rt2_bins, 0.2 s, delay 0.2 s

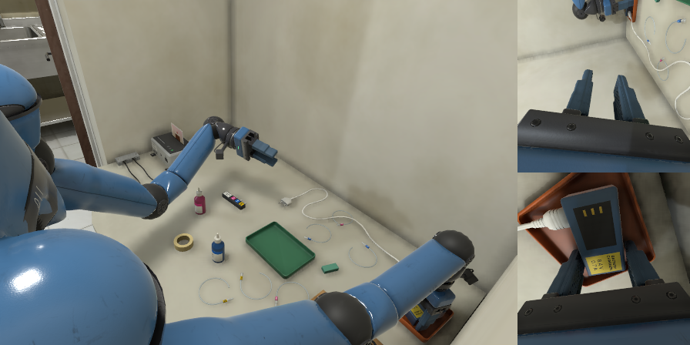R 704 -285 19, -5 2 -100, -38 -93 0, 58. L 666 216 222, 30 -94 -13, 29 23 -93, 32. Base. Camera 108 -376 721, 54 63 -57, 78 -63 4

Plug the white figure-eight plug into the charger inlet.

0 128 129 146 128 128 128 98 128 128 128 128 128 128 169 128 128 128
